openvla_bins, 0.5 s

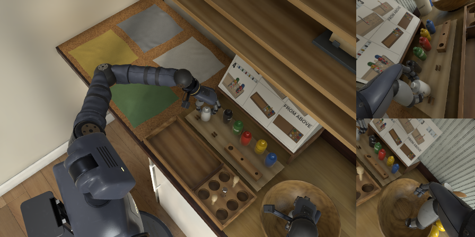R 370 314 1123, 0 50 87, 56 -72 42, 69, tips 15 5 124, 24 89 125, 6 89 126, -10 40 66, -21 39 59. L 120 -34 1479, 0 50 86, -100 -7 4, 36, tips 15 -21 124, 24 -71 125, 6 -72 125, -10 -40 60, -21 -39 54. Base. Camera 1332, 0 -50 -87

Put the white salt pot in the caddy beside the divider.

128 128 128 128 128 128 185 128 128 128 128 128 128 128 128 128 128 128 128 128 128 128 127 120 114 128 128 128 54 128 128 128 128 128 128 128 128 128 128 127 126 127 126 126 128 128 128
